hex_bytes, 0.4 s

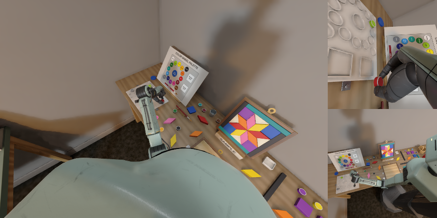R -14 691 561, 47 88 -3, 5 0 100, 12, tips 20 34 149, 21 77 151, 8 54 76, -13 51 68. Base. Camera 765, 0 82 57, 100 0 0

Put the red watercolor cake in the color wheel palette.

BFFAB4695833805858FFF800800800800800800800800800800800800800800800
